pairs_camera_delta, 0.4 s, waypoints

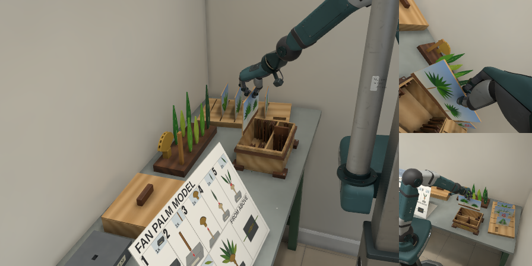R 176 -132 1381, 11 63 77, -93 -21 31, 1, tips 16 38 125, 21 54 126, 4 55 125. Base. Camera 833, -5 -87 -50

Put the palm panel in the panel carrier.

position x=+5 y=+19 z=+32 rotation rx=-0.7 ry=+1.7 rz=-1.3 grip=-1 thumb thumb_x=+0 thumb_y=+4 thumb_z=-1 index index_x=+0 index_y=-2 index_z=-1 middle middle_x=+0 middle_y=-1 middle_z=+0 | base forward=-1 left=+0 turn_left=+0.0
